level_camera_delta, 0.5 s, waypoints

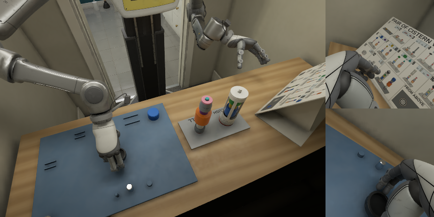R -173 562 236, 0 100 0, 20 0 -98, 64, tips 12 11 134, 25 91 136, 7 91 136, -11 44 71. L 375 467 602, 23 46 -86, -97 0 -26, 104, tips 9 10 133, 25 -112 135, 6 -113 135, -11 -113 131. Base. Camera 600, -3 79 61, 100 3 0

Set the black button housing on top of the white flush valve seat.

R501500500500500500490t501505500i500495500m500493500r500500500 L500500500500500500500i500500500m500500500 B500500500
